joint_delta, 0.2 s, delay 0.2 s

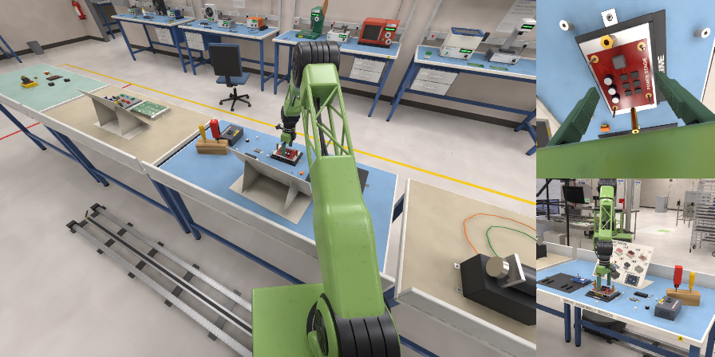R joints 0 58 85 0 37 122, 985 -2 53, 0 0 -100, 85 -53 0, 96. Torso joints 816. Base. Camera 19 189 852, 67 -5 -74, -8 -100 0

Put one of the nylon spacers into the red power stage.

R499454504533532476444 B500500500
